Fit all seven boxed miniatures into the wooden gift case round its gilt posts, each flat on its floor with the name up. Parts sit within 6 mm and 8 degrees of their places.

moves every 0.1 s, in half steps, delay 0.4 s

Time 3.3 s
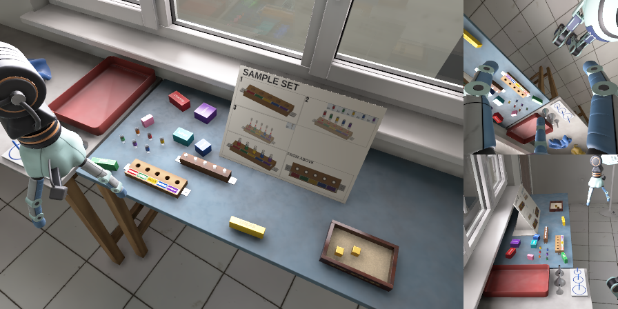C551 R431628332500600501400500507142t500418647i571541647m429541647e367556273

hold
B501499499
B505495496
B511490491
B517484486
B522479483
B526475479
B529472476
B533468473
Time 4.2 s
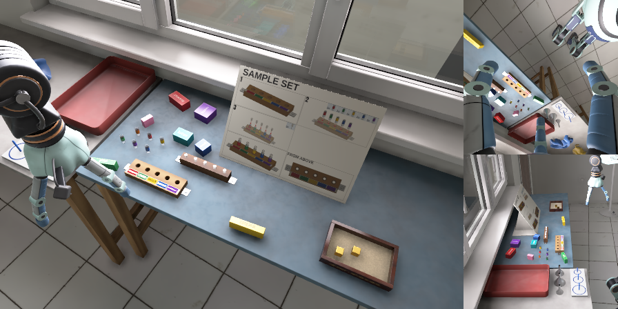C551 R435628334500600501400500509142t500418647i571541647m429541647e371556277

B535465470
B537464469
B539462468
B539462468
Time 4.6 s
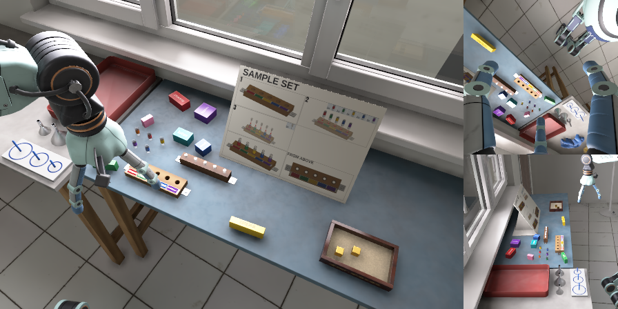C551 R449628339500600501401500515142t500418647i571541647m429541647e381556285

B538462467
B537464469
B535466471
B533468473
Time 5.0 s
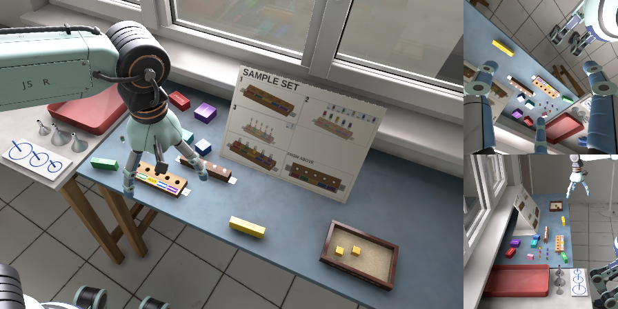C551 R476628347500600501403500525142t500418647i571541647m429541647e405556302

B530471475
B526475478
B522479482
B517484486
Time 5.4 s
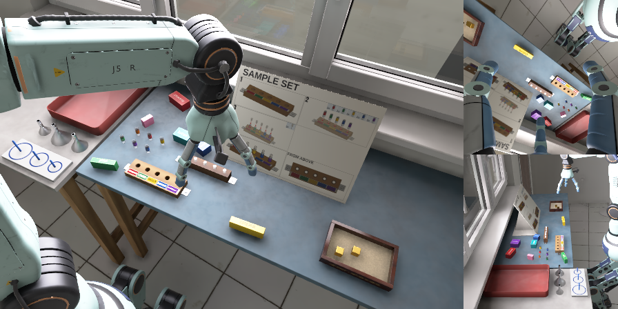C551 R499628351500600501406500534142t500418647i571541647m429541647e424556313

B512489490
B506494495
hold
hold
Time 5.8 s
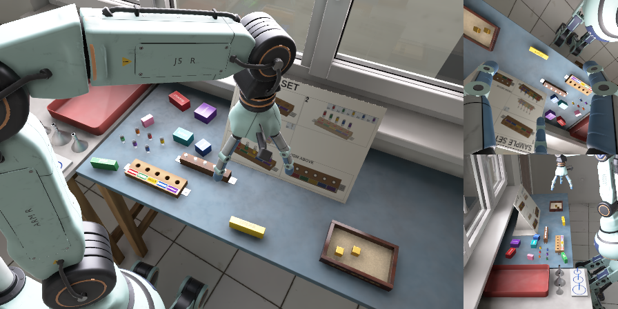C551 R515628353500600501408500539142t500418647i571541647m429541647e435556318

hold
hold
hold
hold
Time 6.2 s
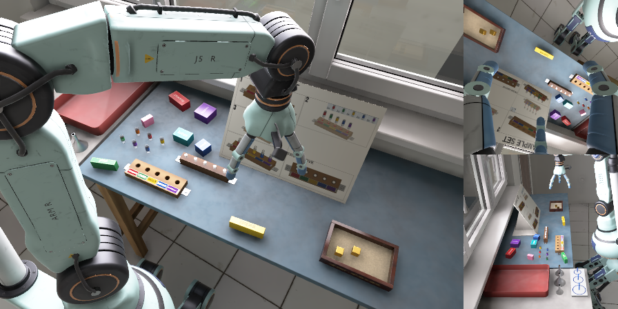C551 R520628353500600501409500541142t500418647i571541647m429541647e439556320

R487508513500502500500t500504500i496498500m504498500
R474516530500504500500t500512500i490494500m510494500
R458526551500504500500t500512500i490494500m510494500
R445534566500506500500t500509499i491495499m509495499
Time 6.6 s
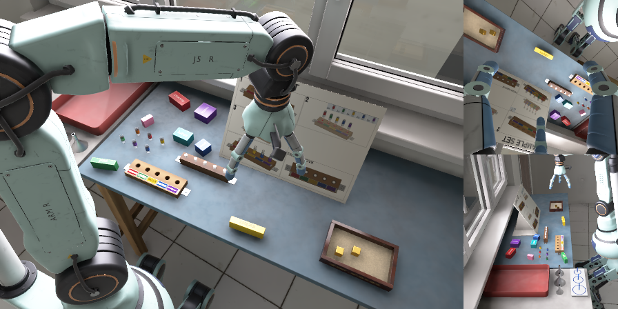C551 R519628353500600501409500541142t500418647i571541647m429541647e439556320

R437538573500508500500t500506500i491495500m509495500
R435540576502510501500t500505500i490495500m510495500
R435540579502510501500t500506500i490494500m510494500
R434542578502508501500t500507500i490494500m510494500
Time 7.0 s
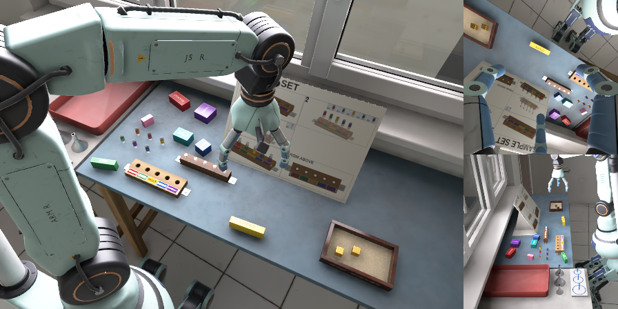C551 R511634363501600500410501544121t500431647i559534647m441534647e438556317

R434542578502508501500t500508500i490494500m510494500
R435540576502508501500t500508500i490494500m510494500
R436540574502508501500t500508500i490494500m510494500
R435540576503508500500t500508500i490494500m510494500
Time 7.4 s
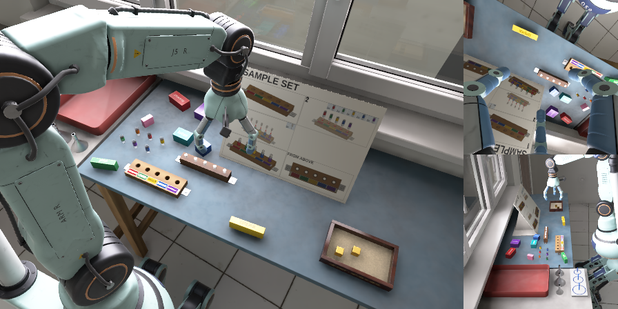C551 R496643379501600499413501550097t500439647i547527647m453527647e440556317

R433540575503510500500t500508500i489494500m511494500
R432542576502510501500t500511500i495497500m505497500
R434542578502508501500t500512500i495497500m505497500
R435540576502508501500t500512500
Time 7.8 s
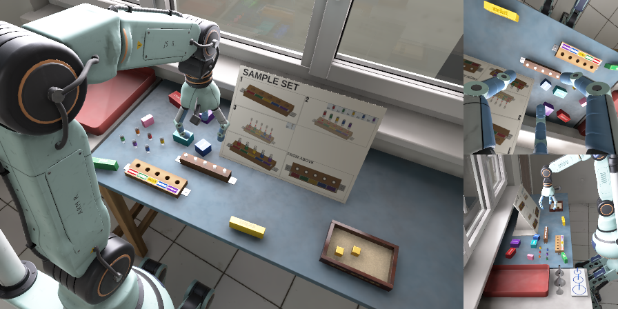C551 R484650393501600499416501555075t500448647i537521647m463521647e444557321

R432542576503508502500t500503499i493496498m507496498
R433542575503508502500t500513496i482490493m518490493
R432542576502510501500t500505499i495497498m505497498
R434540578502510501500t500512497i490494496m510494496
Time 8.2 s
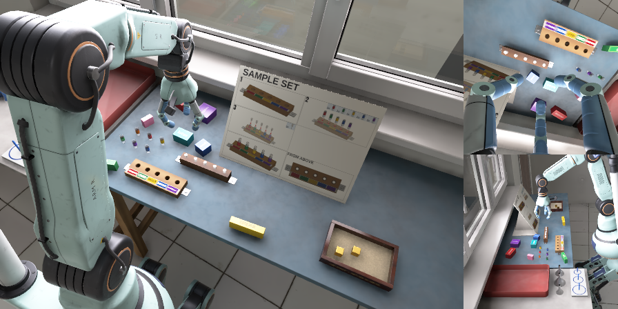C551 R469659410501600499420502560054t500461647i529516647m471517647e448560332

R435540576502508501500t500497502i511506504m489506504
R433542575502508501500
R433544575502508501500
R435546573502508501500
